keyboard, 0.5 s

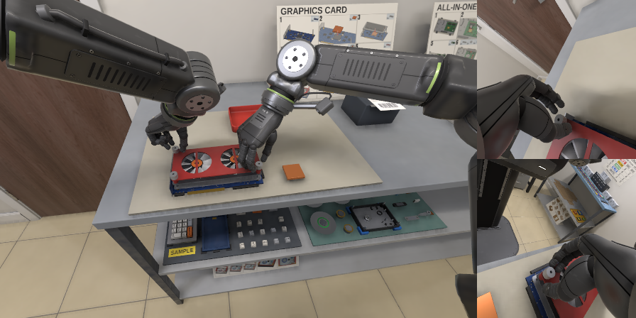R 41 321 312, 0 100 0, -77 0 -64, 24, tips 11 20 105, 20 57 105, 5 57 106, -8 34 54, -18 34 48. L -147 319 365, 0 100 1, 89 0 -46, 24, tips 14 -20 105, 20 -57 106, 5 -56 106, -8 -34 54, -18 -33 50. Base. Camera 387, 0 71 71, 100 0 0

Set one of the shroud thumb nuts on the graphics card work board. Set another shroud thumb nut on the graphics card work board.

R> d1 e44 x14 thumb 0 9 0 index 0 -5 0 middle 0 -8 0 ring 0 0 1 little 1 -1 2 L> r1 s1 e44 x12 thumb 0 -1 0 index 0 9 0 middle -1 7 0 ring 0 1 2
